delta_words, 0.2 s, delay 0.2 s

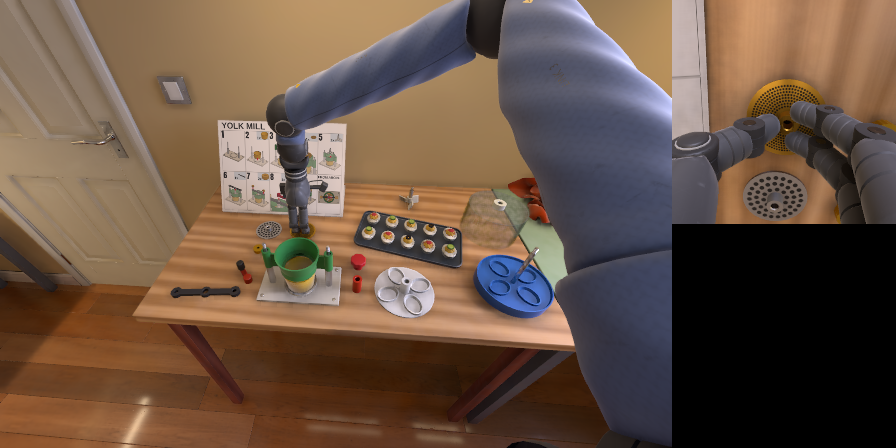R -108 588 644, 0 100 0, -1 0 -100, 6, tips 0 -15 176, 15 15 178, -15 12 178. Base. Camera 619, 0 67 74, 100 0 0

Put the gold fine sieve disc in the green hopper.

R right 2 up 66 near 20 close 6t500508497i500494498m500493498 B500500500
